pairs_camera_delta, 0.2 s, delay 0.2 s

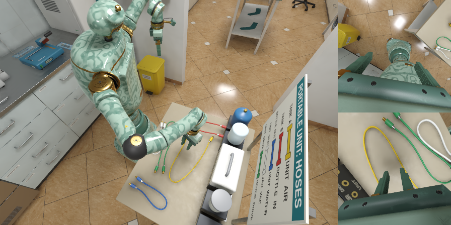R 88 171 860, -16 71 69, -68 -58 44, 29. L -56 -386 971, 4 58 81, -1 81 -58, 110. Base. Camera 898, -4 -58 -81

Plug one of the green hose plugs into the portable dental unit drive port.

R: position x=-72 y=+28 z=-11 rotation rx=-14.0 ry=-21.3 rz=-14.6 | L: position x=+0 y=+0 z=+0 rotation rx=+0.0 ry=+0.1 rz=+0.0
